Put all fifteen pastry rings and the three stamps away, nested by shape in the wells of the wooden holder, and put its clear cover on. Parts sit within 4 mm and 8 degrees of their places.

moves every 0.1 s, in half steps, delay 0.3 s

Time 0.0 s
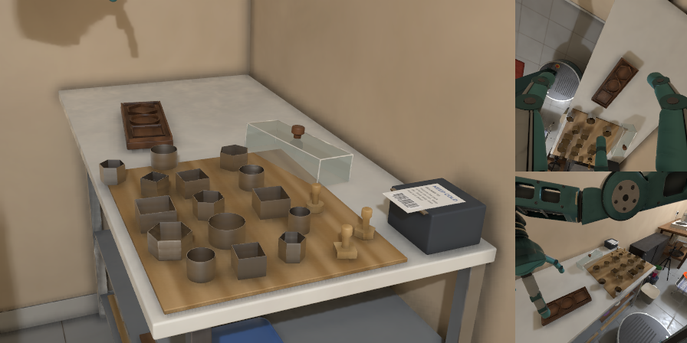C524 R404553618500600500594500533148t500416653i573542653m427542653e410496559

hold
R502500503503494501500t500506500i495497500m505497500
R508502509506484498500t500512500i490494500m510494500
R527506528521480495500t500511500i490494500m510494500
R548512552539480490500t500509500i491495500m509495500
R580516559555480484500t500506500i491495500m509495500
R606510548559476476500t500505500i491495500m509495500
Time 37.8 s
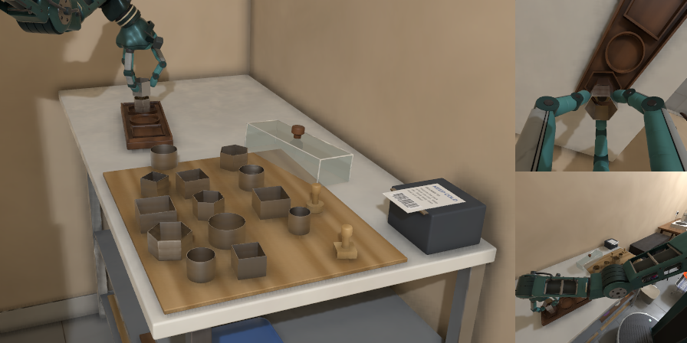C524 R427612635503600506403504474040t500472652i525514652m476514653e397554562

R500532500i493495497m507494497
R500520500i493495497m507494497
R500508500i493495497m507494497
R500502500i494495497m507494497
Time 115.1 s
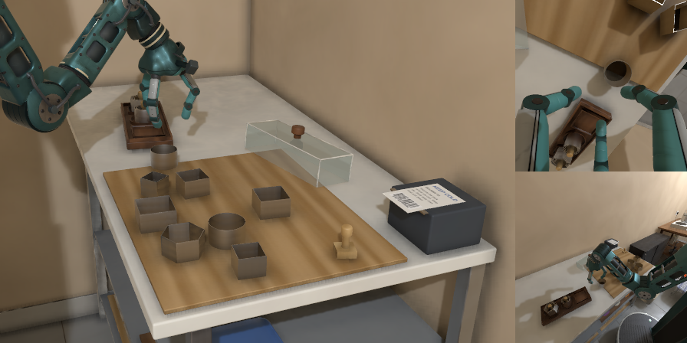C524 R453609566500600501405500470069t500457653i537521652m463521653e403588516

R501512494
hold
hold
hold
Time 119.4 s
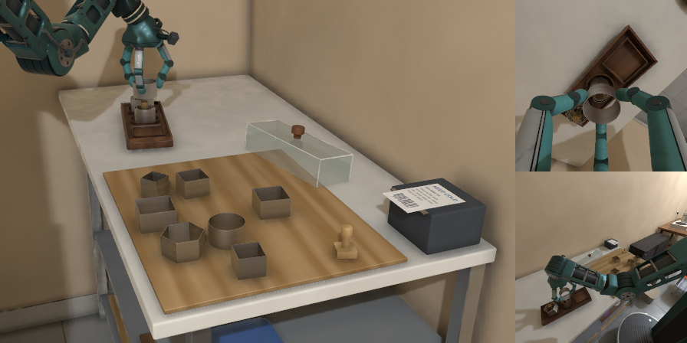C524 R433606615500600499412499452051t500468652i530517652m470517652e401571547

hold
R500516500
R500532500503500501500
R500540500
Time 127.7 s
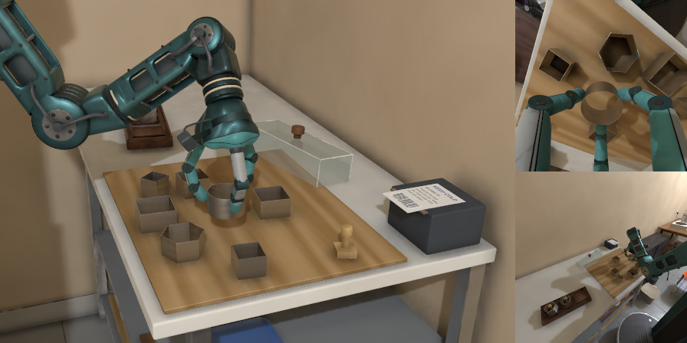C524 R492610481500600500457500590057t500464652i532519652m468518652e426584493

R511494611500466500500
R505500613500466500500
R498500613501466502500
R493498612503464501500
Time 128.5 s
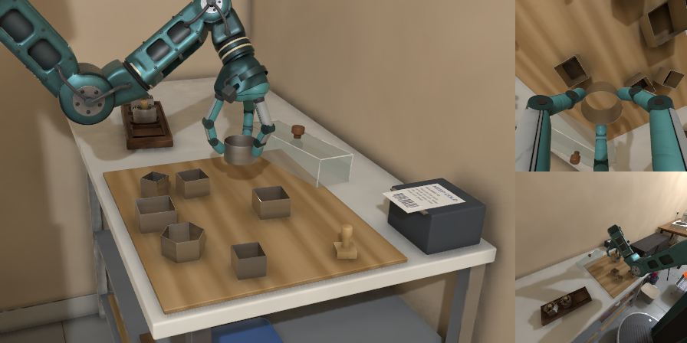C524 R495604521500600499422500563057t500464652i532519652m468518652e429579510

R465498607500466500500
R458500604500468500500
R455498604502468499500
R450500600503468501500
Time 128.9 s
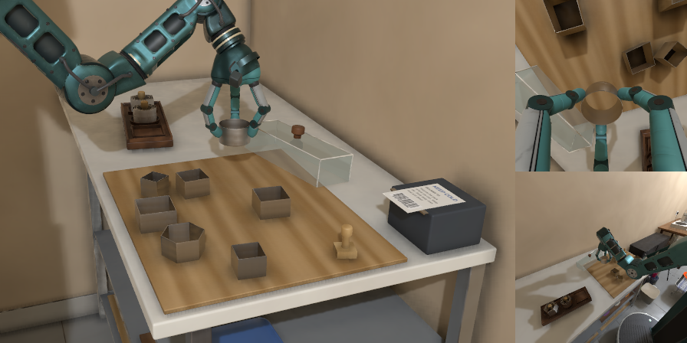C524 R490605545500600500409500542057t500464652i532519652m468518652e426578519

R445500599501466502500i493494498
R441500594500466500500i493494498
R437498592502468499500i493494498
R429498588503468501500i493494498
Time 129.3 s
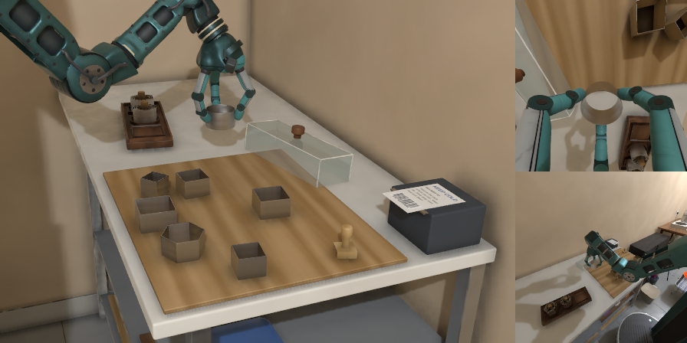C524 R481605566500600500402500520057t500464652i532519652m468518652e422576528

R425498586501468502500i493494498
R423500582500468500500i493494498
R421500579500468500500i493494498
R416500575501468502500i493494498
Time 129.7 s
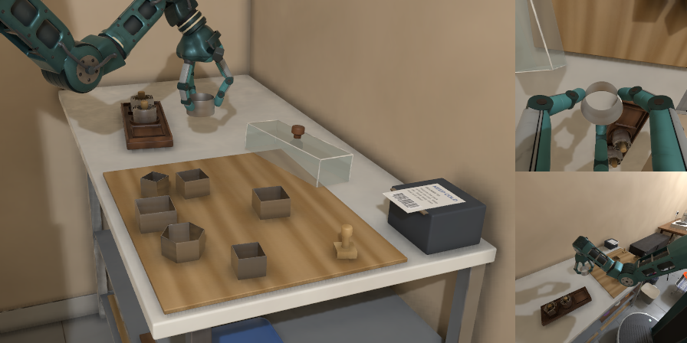C524 R468605586500600500400500496057t500464652i532519652m468518652e416574536

R415498571501468502500i493494498
R415500564503470501500i493494498
R418502557503472501500i493494498
R436506542500478500500i493494498
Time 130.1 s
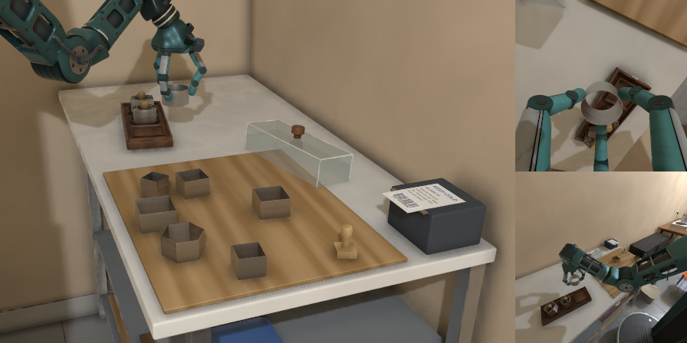C524 R452605602500600499404500473057t500464652i532519652m468518652e409572542

R458508527500486500500i493494498
R479508512i493494498
R492506503501498502500i493494498
Ri493494498
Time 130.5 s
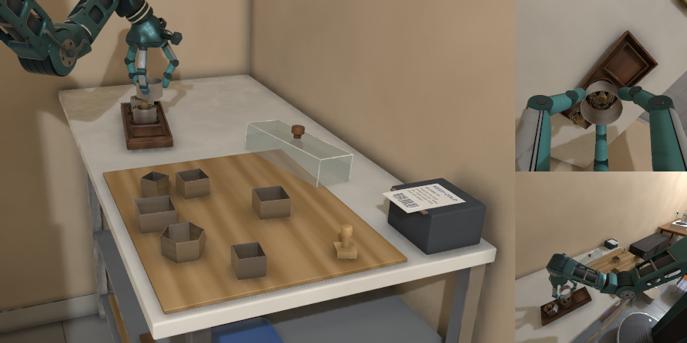C524 R435605614500600500411500455057t500464652i532519652m468518652e401571547

Ri493494498
Ri493494498
Ri493494498
Ri493493498
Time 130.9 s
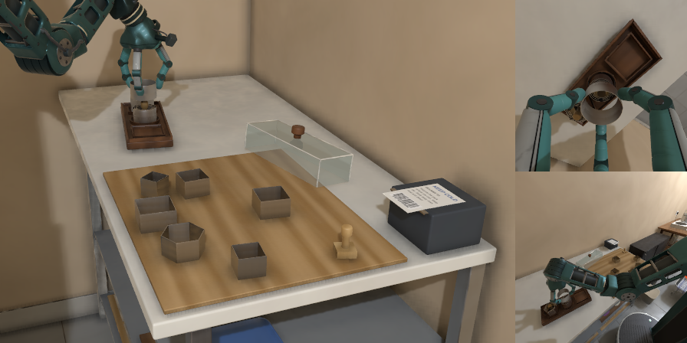C524 R433607616500600500412500452057t500464652i532519652m468518652e400571547

Ri493493498
R500502500i493493498
R500514500i493493498
R500530500502500499500i493493498
R499538498i493493498
R499538498i493493498
R500536500i493493498
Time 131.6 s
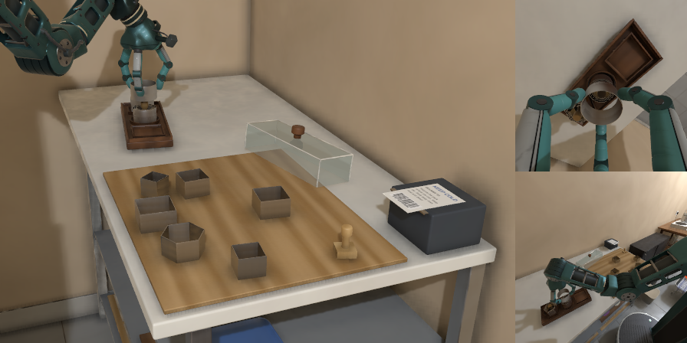C524 R433608616500600500412500452057t500464652i532519652m468518652e400571547

R500536500i493493498
R500536500i493493498
R500532500i493493498
R500520500i493493498
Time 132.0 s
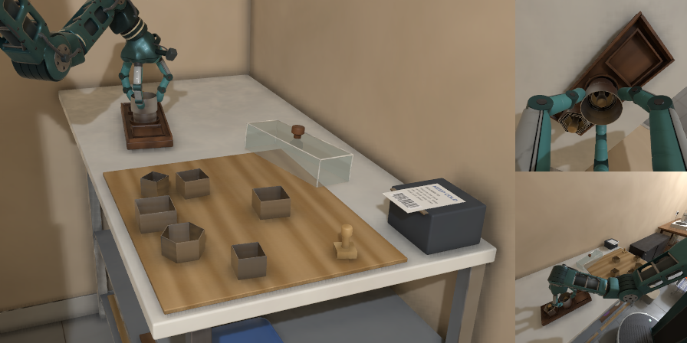C524 R433616616500600501412501452057t500464652i532519652m468518652e399573545

R500508500i493493498
Ri493493498
Ri493493498
Ri493493498
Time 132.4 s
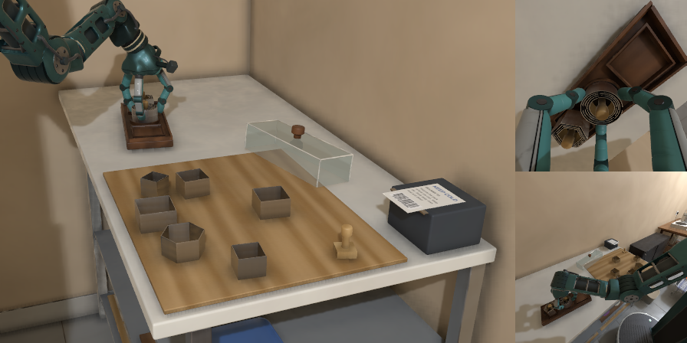C524 R433622616500600501412501452057t500464652i532519652m468518652e399574544

Ri493493498m506496499
Rt500505499i495495498m505497499
R500502500t500502500i498498500m502499500
Rt500499500i501500500m499500500
Rt500499500i501501500
R500498500t500498500i502501500m498501500
R500476500t500498500i502501500m498501500
R505450497t500494500i505503500m495503500
R525434483501510502500t500493500i505503500m495503500
R550434463500520500500
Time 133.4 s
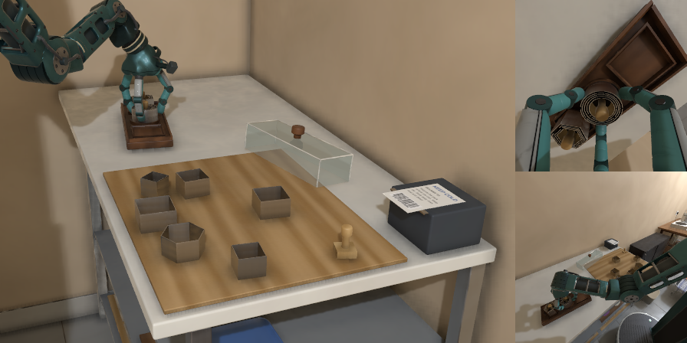C524 R433622616500600501412501452061t500462652i534520652m466520652e399574544

R573456444500526500500
R586480431500530500500
R587498422500532500500
R585498419502532499500
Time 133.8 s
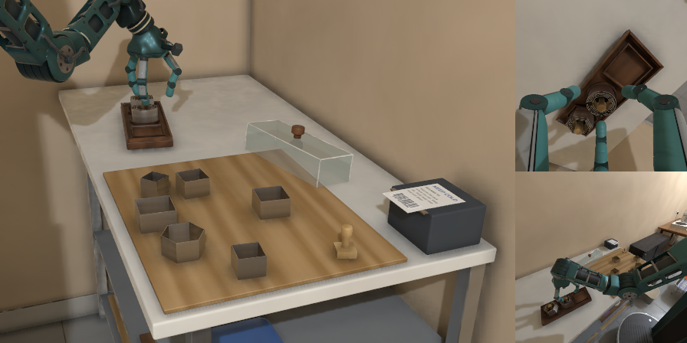C524 R439609611501600502408501460073t500455652i539522652m461522652e402573544

R579500414500532500500
R575500412499532498500
R572500407499532498500
R568500405501532497500
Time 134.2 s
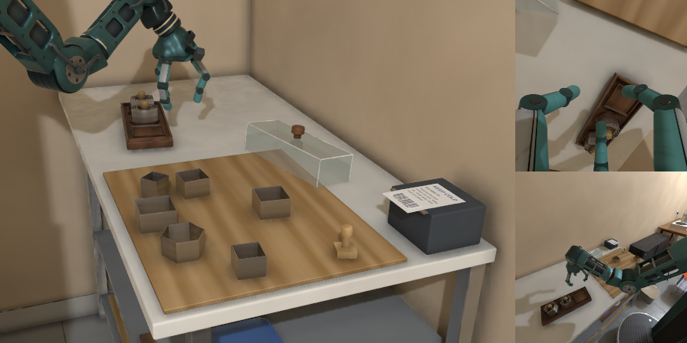C524 R457608594501600503402501482074t500455652i539523652m461522652e409576538

R563500401500532500500
R556500398499532498500
R551500394499532498500
R544500392499532498500
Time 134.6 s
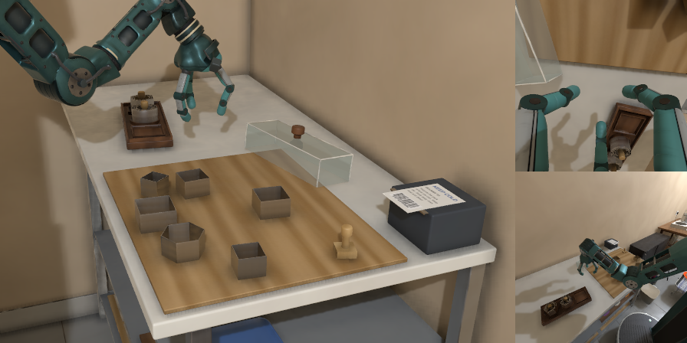C524 R472608575502600503400502505074t500455652i539523652m461522652e415579529

R539500391499534498500
R533500390499534498500
R526500387499534498500
R520500384499534498500
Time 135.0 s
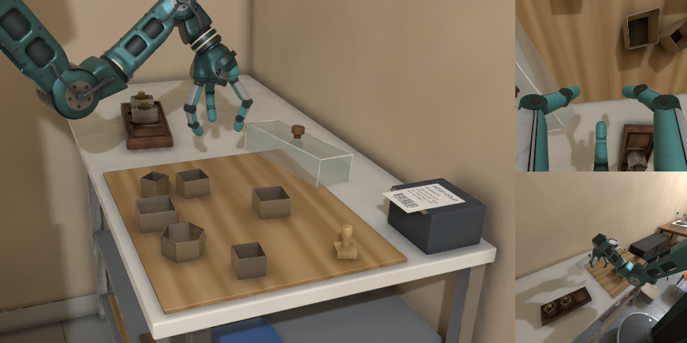C524 R482608553503600502404502528074t500455652i539523652m461522652e418582520

R515500385499534498500
R508500385500534500500
R501500385500534500500
R494500382499534498500
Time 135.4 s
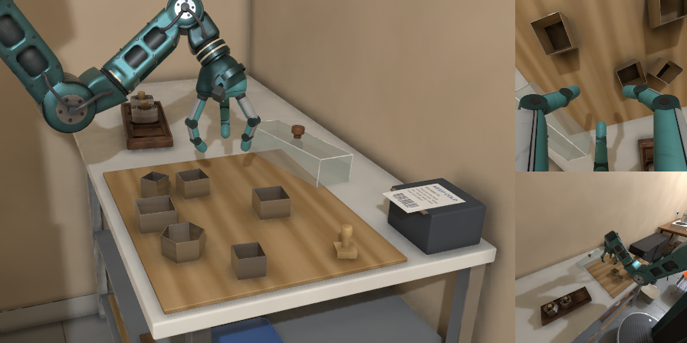C524 R487608529505600502414503551074t500455652i539523652m461522652e420584511

R488500384499536498500
R481500384499536498500
R473500387497536499500
R465504390497536499500
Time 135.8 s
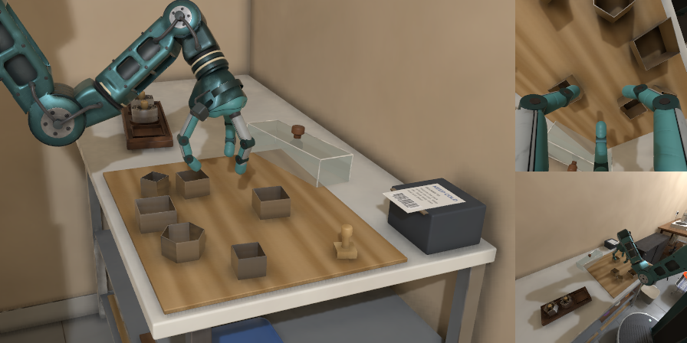C524 R487608505506600501429503570074t500455652i539523652m461522652e419587501

R462514400497534499500
R462526410497530499500
R470534436497524499500
R480536460499516498500
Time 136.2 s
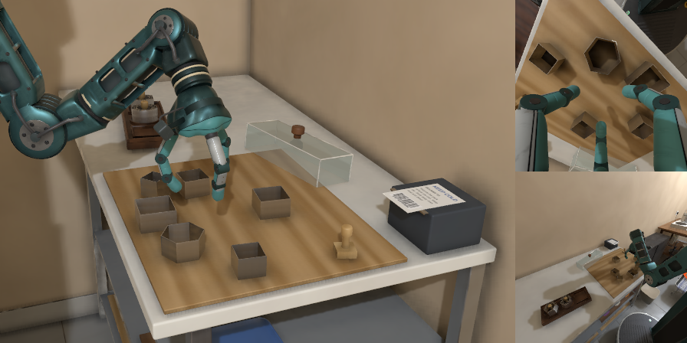C524 R481608482507600499449504586074t500455652i539523652m461522652e415589493

R490526482500508500500
R497512495
hold
hold
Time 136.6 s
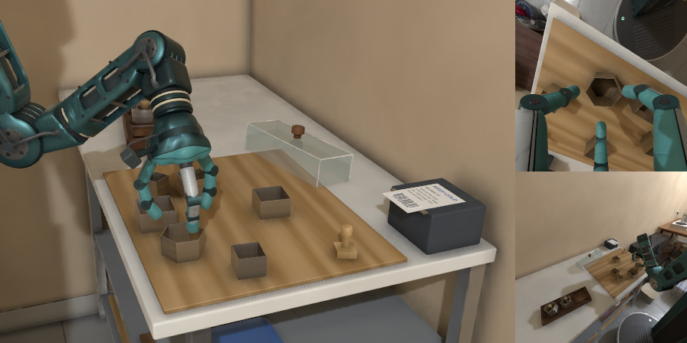C524 R475615469507600498463504593074t500455652i539523652m461522652e408591489

R500500500
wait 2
R498522501498502501500t500505500i496498500m504498500
R497544502
R497548502t500505500i496498500m504498500
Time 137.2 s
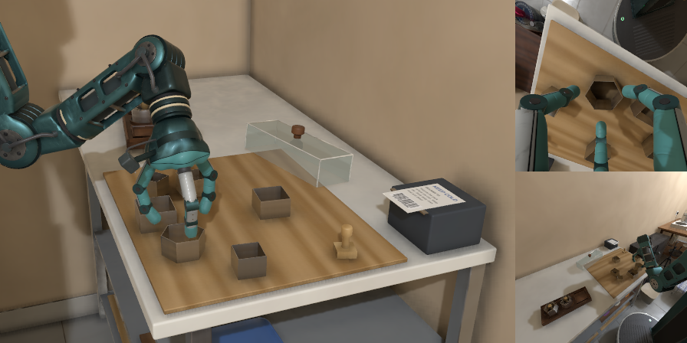C524 R475616469507600498463504593074t500455652i539523652m461522652e407592489

R498536501t500505500i496498500m504498500
R500518500t500505500i496498500m504498500
Rt500505500i496498500m504498500
Rt500501500i496498500m500500501
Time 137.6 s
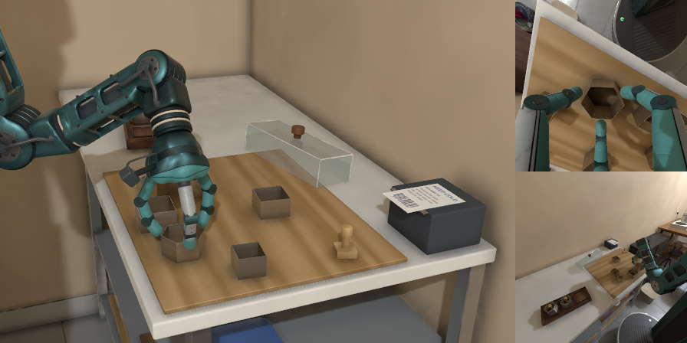C524 R475623469506600497464505593066t500459652i536521652m464521652e404593489

Rt500502499m503498499
Rt500506498i493496498m508495498
Rt500507498i492496498m510494497
R500500500500502500500
Rm508495498
